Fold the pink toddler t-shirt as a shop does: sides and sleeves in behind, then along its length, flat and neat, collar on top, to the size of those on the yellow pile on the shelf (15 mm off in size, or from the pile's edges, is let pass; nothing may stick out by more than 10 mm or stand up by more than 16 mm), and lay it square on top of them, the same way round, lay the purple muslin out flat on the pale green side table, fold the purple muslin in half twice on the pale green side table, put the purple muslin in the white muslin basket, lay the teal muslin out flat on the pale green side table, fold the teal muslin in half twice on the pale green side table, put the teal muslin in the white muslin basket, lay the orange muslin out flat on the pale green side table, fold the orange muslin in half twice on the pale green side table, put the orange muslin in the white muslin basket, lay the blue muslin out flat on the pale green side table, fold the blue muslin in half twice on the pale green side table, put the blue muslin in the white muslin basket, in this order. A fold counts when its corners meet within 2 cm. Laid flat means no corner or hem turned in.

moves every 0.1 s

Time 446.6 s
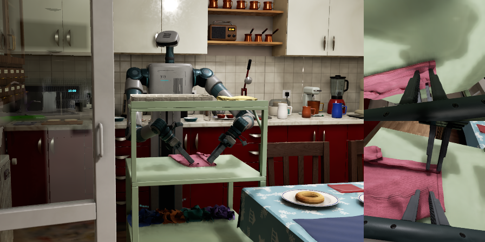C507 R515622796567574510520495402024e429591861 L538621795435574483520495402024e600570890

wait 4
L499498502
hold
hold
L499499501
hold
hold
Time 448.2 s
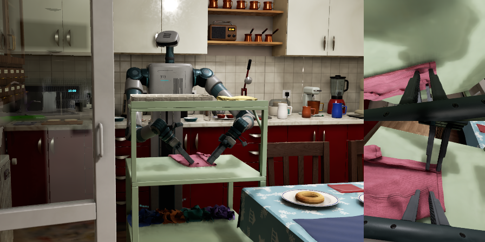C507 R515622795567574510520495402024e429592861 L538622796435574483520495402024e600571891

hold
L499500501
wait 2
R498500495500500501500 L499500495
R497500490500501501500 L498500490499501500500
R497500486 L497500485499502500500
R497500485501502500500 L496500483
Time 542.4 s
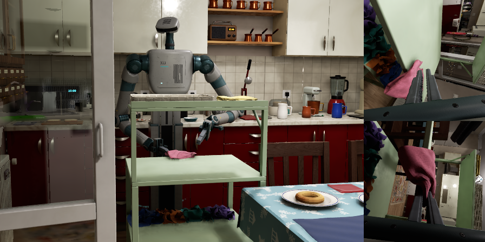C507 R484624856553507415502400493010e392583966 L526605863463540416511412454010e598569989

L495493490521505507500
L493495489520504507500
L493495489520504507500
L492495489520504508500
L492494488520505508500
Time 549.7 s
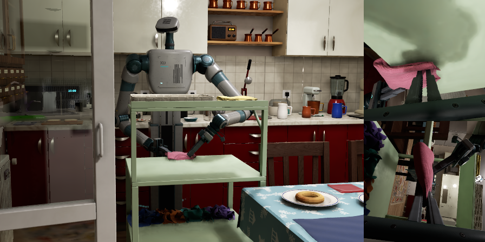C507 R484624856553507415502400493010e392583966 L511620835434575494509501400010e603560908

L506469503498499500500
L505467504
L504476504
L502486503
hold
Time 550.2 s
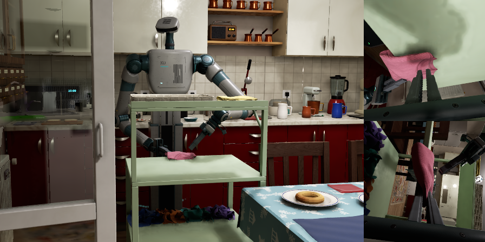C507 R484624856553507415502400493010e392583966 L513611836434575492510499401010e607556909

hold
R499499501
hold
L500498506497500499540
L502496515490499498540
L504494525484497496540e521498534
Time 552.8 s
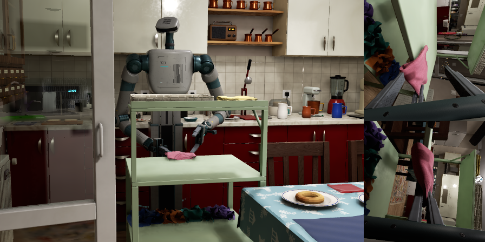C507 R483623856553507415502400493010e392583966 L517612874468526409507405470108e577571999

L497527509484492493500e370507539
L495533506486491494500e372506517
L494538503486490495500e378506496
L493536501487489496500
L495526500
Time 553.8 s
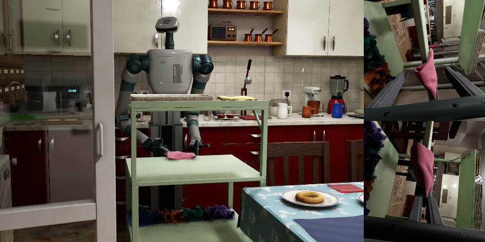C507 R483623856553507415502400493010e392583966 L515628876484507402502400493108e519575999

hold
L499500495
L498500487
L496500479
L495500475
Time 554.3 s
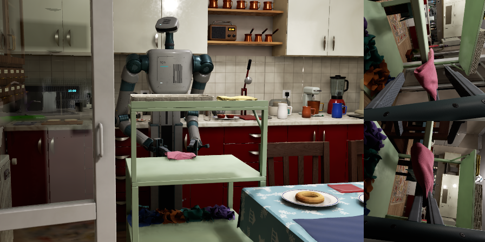C507 R483623856553507415502400493010e392583966 L514628872484507402502400493108e519576999

L494500473500499500500
L494500474
L494500474
L495500474
L495500473500499500500
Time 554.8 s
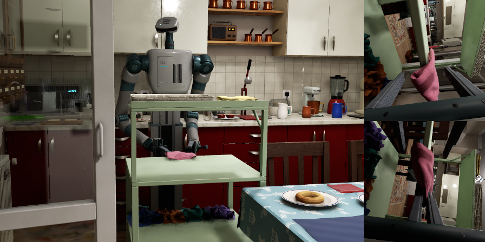C507 R483623856553507415502400493010e392583966 L512628862485507401502400493108e518580999

L494500474
L495494479
L497486488e500502497
L500479499
L501477509
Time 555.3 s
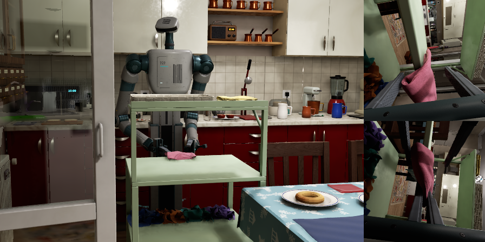C507 R483624856553507415502400493010e392583966 L510624856485507401502400493108e518582998

L502477513
L503477513
L503482510
hold
hold
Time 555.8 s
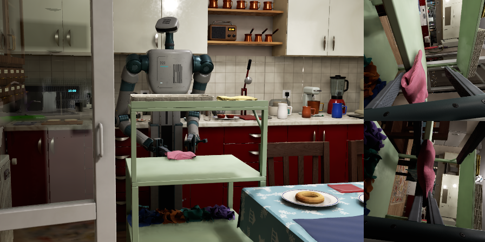C507 R483623856553507415502400493010e392583966 L511617860485507401502400493108e521580999

L500498501
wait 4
L501500500
L502500500
hold
hold
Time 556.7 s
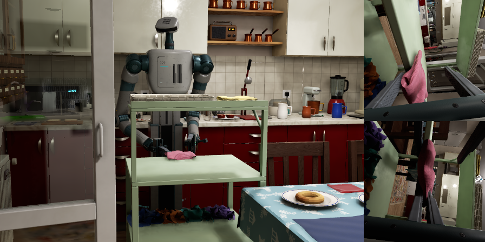C507 R483623856553507415502400493010e392583966 L511616860485507401502400493108e521579999

hold
L500501500500500500460
L500505500500500500460
L500509500500500500460
L500513500500500500460
L500514500500500500460
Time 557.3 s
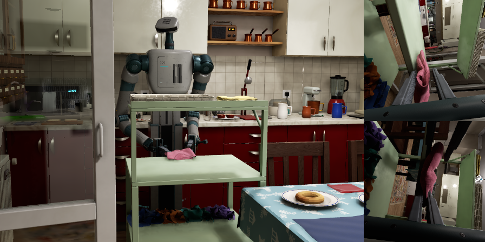C507 R483623856553507415502400493010e392583966 L511619860485506401501400493030e520580999

L499514500500500500470
L500514500
L500510500
hold
hold
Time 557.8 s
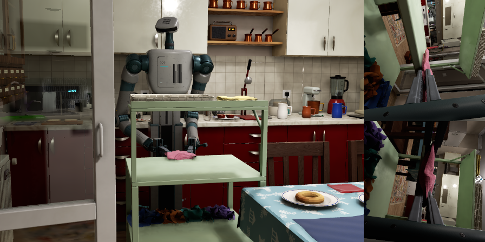C507 R483623856553507415502400493010e392583966 L511624860485506401501400493008e518580999

hold
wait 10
Re497500496
Re491501490
Re485501483
Re481501477
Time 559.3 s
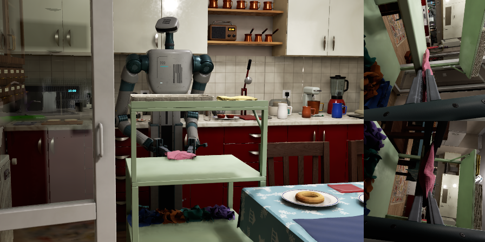C507 R483623856553507415502400493010e390583963 L511624860485506401501400493008e518580999

Re479501473
R501500500e478501470
Re478501467
Re478500464
Re479499461
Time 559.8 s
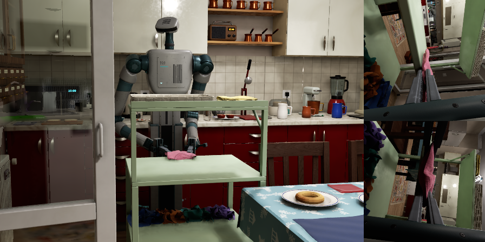C507 R483623856553507415502400493010e381584952 L511624860485506401501400493008e518581999

Re481498458
Re482497456
Re484497455
Re487497454
Re489496453
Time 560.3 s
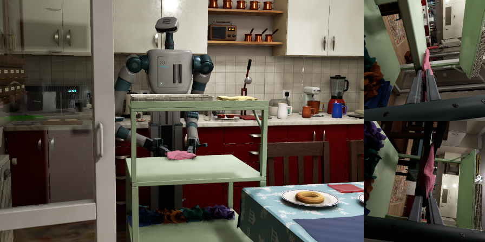C507 R483623856553507415502400493010e374583934 L511624860485506401501400493008e518580999

Re492495452
Re495494452
Re498494452
Re500494453
Re503494453
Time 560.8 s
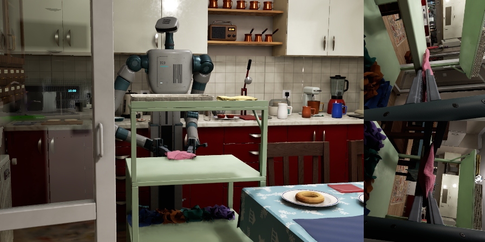C507 R483623856553507415502400493010e372581915 L511624860485507401501400493008e518580999

Re506493453
Re508492454
Re511492454
Re514491455
Re517491456
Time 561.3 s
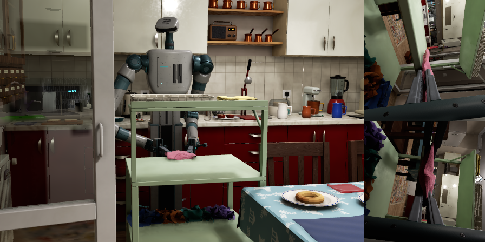C507 R483623856553507415502400493010e376578897 L511624860485507401501400493008e518581999

Re519491457
R501500501e522491458
Re525490459
Re528489460
Re531489461
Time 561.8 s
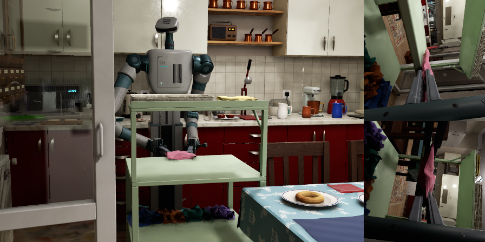C507 R483624856553507416502400493010e384574880 L511624860485507401501400493008e518580999

Re525491470 L502499502
R501498499 L504498503
R501492497e499497496 L506491502
R502481494e489496499 L505481497
R502471491e485491495 L504471492
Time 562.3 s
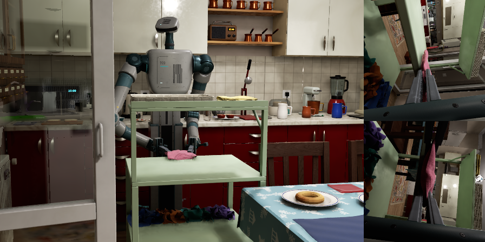C507 R483622855553507415502400493010e389571873 L512622860485507401501400493008e520580999

R503465488e488488489 L503465489
R504463484e490484484 L504463485500500500500
R505463479500500500500e492482481 L505464480
R506463475501500500500e492479479 L506463475501500500500
R506463472502500500500e493477477 L506463472
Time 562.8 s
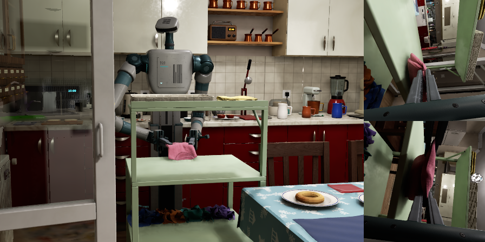C507 R485608848553508415502400492010e384565866 L514608853486507401501400492008e532583999

R507463471e494476476 L507463471502500500500
R507463471e498473472 L506463471502500501500
R509463470502500500500e501472471 L509464470503500501500
R513464468503500500500e504472471 L513465468503501501500
R517465466504500501500e506473473 L517466466504501501500
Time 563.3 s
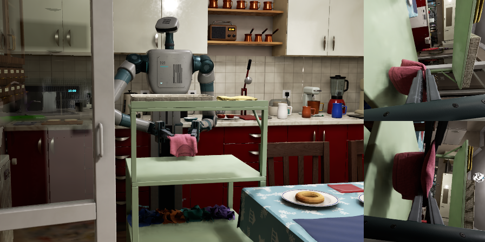C507 R488593835553511416502401489010e383554856 L517593840486510402502401489008e553588987

R520466465504500501500e508473474 L520467465505501501500
R521466465504500501500e509472474 L520467465505500501500
R521466465505500501500 L520466465505500501500
R520467465505500501500 L519466465505500501500e544493440
R520466465505500501500e515460469 L520466465505500500500
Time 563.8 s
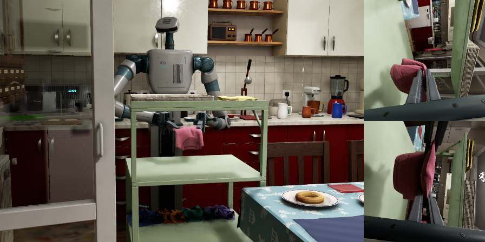C507 R496580820552517416504402483010e387543845 L525580825485517402504402483008e573588965

R520466465505500501500e518454467 L520466465505500500500
R521466464505500501500e522445464 L521467464505500501500
R517472471504500501500e520452471 L517472471504501501500
R510481482e514466481 L510481482
hold
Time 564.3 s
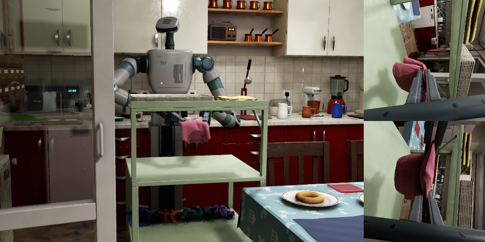C507 R504569807552522418505403477010e394525833 L533569812485522404505403477008e586582944

R500496499501500500500
hold
hold
hold
hold
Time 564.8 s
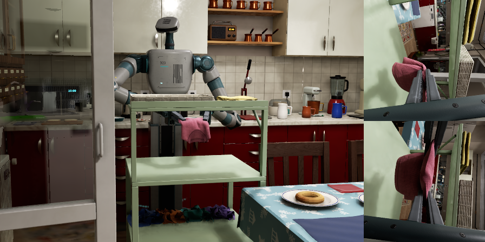C507 R504568807552523418505403476010e395524833 L533568812485522404504403477008e587582943

L500499501
L500499501501499500500
hold
hold
L500499501500500500500
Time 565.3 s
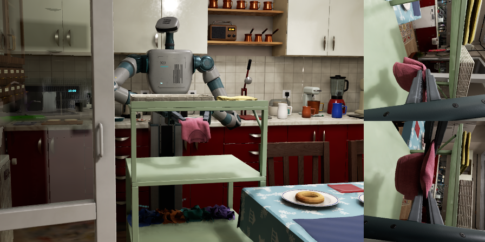C507 R504568807552523418505403476010e395524833 L533568812485523404505403476008e586582943

hold
hold
hold
hold
hold
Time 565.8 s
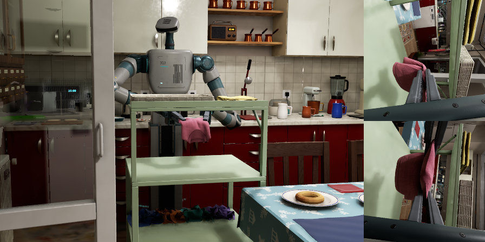C507 R504568807552523418505403476010e395524833 L533568812485523404505403476008e587582943

R509486501e511489493 L508486500
R518472500e524473485 L517472500
R526460499e532465482 L526460499
R528457499e536458481 L530457499
R529456500e538455483 L530456499
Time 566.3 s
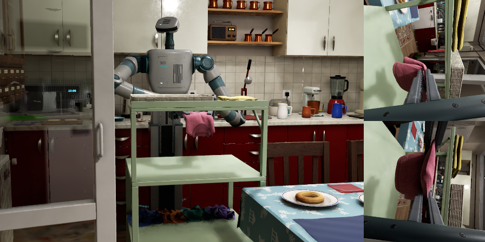C507 R510558806552523418505403476010e403515828 L539558811485523404505403476008e595577939

R528456500e536454485 L528456500
R527456499e538450488 L528455499
R527456499e535451491 L527455500
R527455499e534451494 L528455499
R527455500e534447496 L528455500
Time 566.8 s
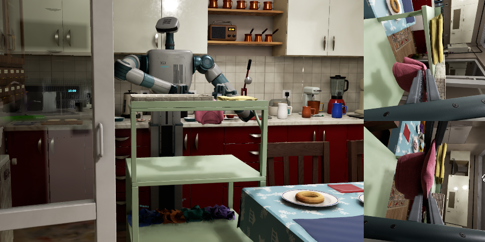C507 R522541805552523418505403476010e418495823 L551541810485523404505403476008e609566933

R526453501 L527453500
R524451502e527450502 L525451501
R523450502e526445505 L523449502
R522449503e525443508 L521449503
R522448503e520448509 L522448503
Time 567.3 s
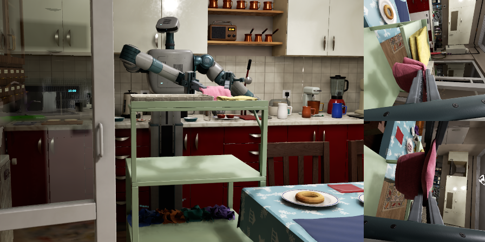C507 R533522805552523418505403476010e429474823 L562522810485523404505403476008e621551928

R521448503e517457510 L522448503
R521448503e515458511 L522448503
R521450501e516451515 L521450500
R519459491500500500500e512458514 L519459490
R516468479 L517468479
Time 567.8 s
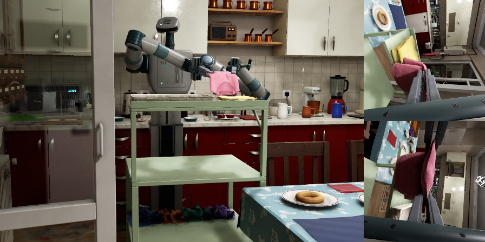C507 R542502805552523418505403476010e436454828 L571502810485523404505403476008e629536924

R514476469e498481506 L514476469
R513480464e501478508 L512480464
R512481463e502480508 L512481463
R512481464e503484507 L513482464
R511486465e504488506 L512486465
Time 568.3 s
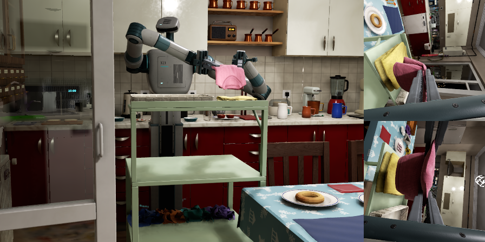C507 R548494791552523417505403476010e436446832 L577494796485523404505403476008e628530913

R509491465e507489506 L510491465
R507496464e506495503 L507496464
R505498465 L506499465
R502499474 L503498475
L501499487
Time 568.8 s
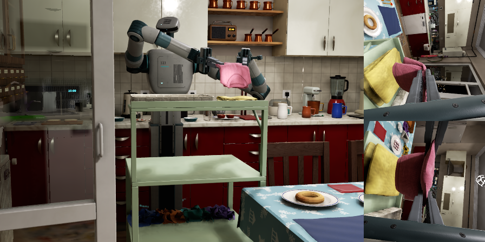C507 R552492777552523418505403476010e438443833 L581492782485523404505403476008e624529904

hold
hold
hold
hold
hold
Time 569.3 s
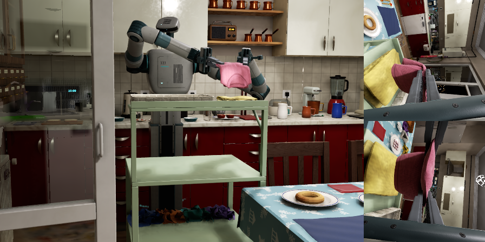C507 R552492776552523418505403476010e438444833 L581492781485523404505403476008e624529904

hold
R497499501 L497498501
L496498502
hold
hold
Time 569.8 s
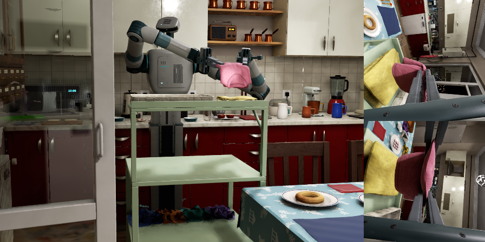C507 R552492776552523418505403476010e438444833 L581492781485523404505403476008e624529903

hold
R498499501
hold
R498499501 L499498500
R500498490 L501498490
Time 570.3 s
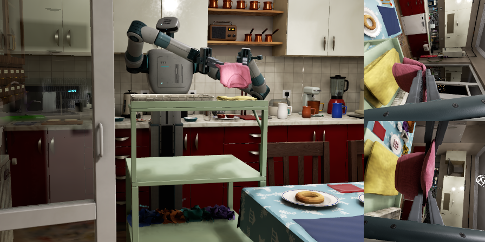C507 R552492776552523418505403476010e438444833 L581492781485523404505403476008e624529903

R503498476 L504498476
R506498464 L506498464
R507499458 L507499457
R508499456 L507498456
R508498457e518507501 L508498457
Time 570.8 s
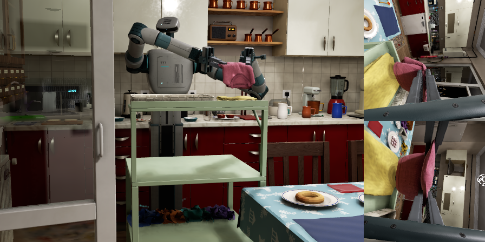C507 R554492762552523418505403476010e440447832 L583492767485523404505403476008e619527895

R507500462e520506502 L507500463
R505503469e518508501 L506504469
R504507474e516514498 L505508474
R503510476 L504509476
R502511483 L502511483
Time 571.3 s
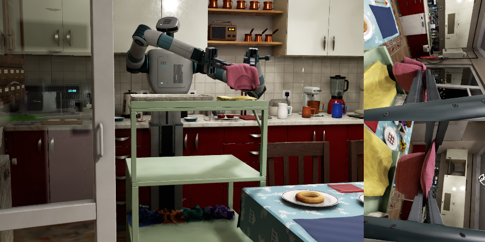C507 R557494749552523418505403476010e446450832 L587494753485523404505403476008e614525887

R500513492 L500513492
R498514500 L498514501500500501500
R497514505 L498514506
R497512508 L498512509e502507506
R496510510 L497510510e503506507
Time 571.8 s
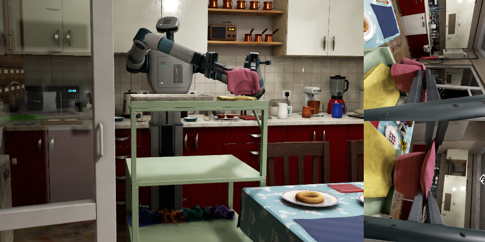C507 R557500747552523418505403476010e447454830 L587500752485523404506403476008e613528888

R496508511 L496508511e504506508
R496507512 L496507512
R496506513 L495506513
R496506513 L496506513
R496506514 L496506513
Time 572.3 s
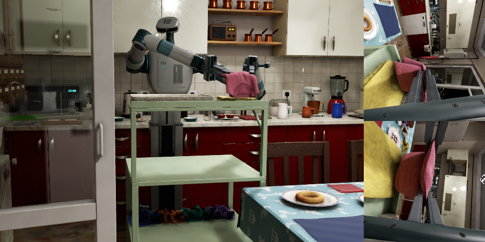C507 R556503751552523418505403476010e445455830 L586503756485523404506403476008e615531892

R496507514 L496507514501500500500
R495508514501500500500 L496508514
R495508513 L495508514
R495508513 L496508514501500500500
R496508513501500500500 L496508513
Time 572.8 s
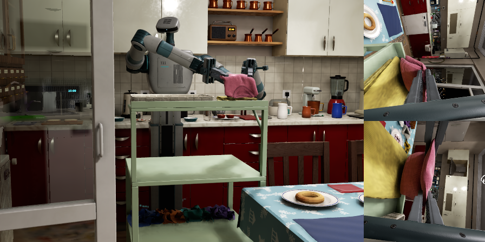C507 R555507756552524418505403476010e444456829 L585507761485524404506403475008e616534896

R497506510 L497505510501500500500
L497503507
R498501503
hold
hold
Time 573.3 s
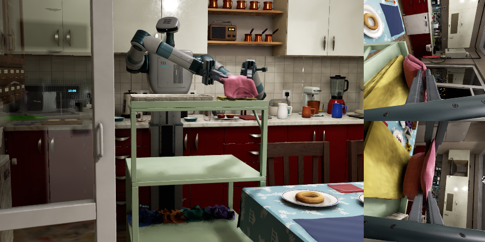C507 R555509759552524418505403475010e444457829 L584509764485524404506403475008e617536898

hold
hold
hold
R498498502
L499498502
hold
R498498502
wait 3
R498502504 L497502504
R497506508 L496506508
R497509511 L496509511
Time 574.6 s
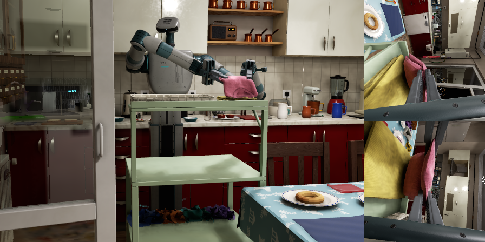C507 R555509760552524418505403475010e443457829 L584510765485524404506403475008e617536899

R497511512 L496510512
R497511512 L496511512
R497511511 L496511511
R497511511501500500500 L496511511501500499500
R496511510 L496511510e502504508
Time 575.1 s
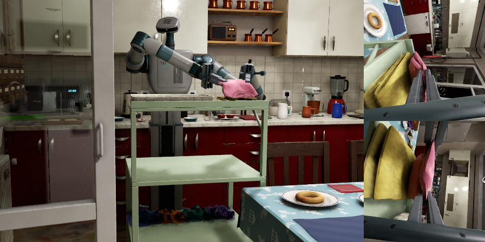C507 R554514764552524418505403475010e443459828 L583514769485524404506403475008e618540903

R496511510 L496510511e502503508
R496511511501500500500 L496511510501500500500e502504508
R497511511 L496511510
R497510510501500500500 L496510510502500500500
R497510509 L497510510
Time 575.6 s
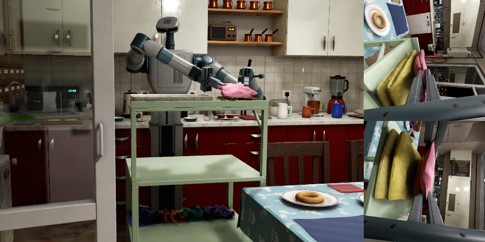C507 R553519768552525418505404474010e443461828 L582519773485526404505404473008e619542907

R497510509 L497509509501500500500
R497510509 L497509509
R497509508 L497509508
R497509508 L497509508
R497508508 L497509507
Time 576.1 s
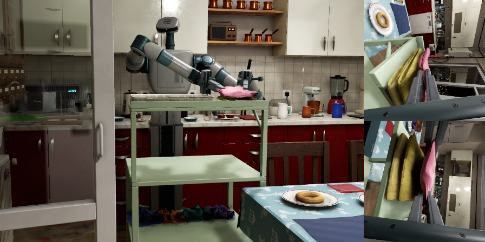C507 R553523771552526418505404473010e443464827 L582523776485526405505404473008e619544911

R497506506 L498506506
L498503504
hold
hold
hold
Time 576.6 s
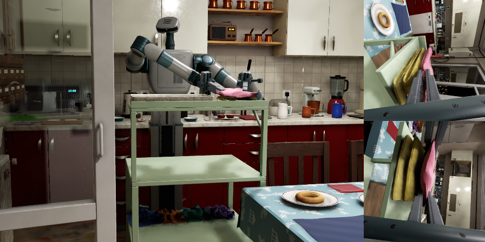C507 R552525772552526418505404473010e443465827 L581525777485526405505404473008e619545912

R499497501500500500520
R499496501
R499498502
R499497502
R499496502
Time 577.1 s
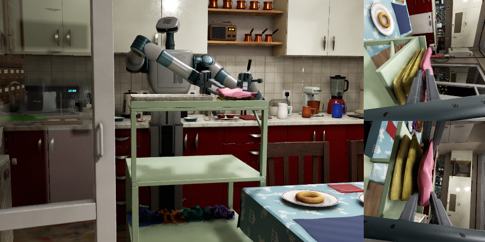C507 R552524772552526418505404473030e444464827 L581525777485526405505404473008e619545912

hold
hold
R498498501
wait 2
R496499505
R493499509
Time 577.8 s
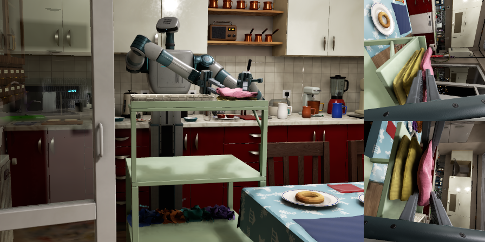C507 R552523772552526418505404473030e443463827 L581525777485526405505404473008e619545912

R491499513
R490499514
R490499514
R490499514
R490500514
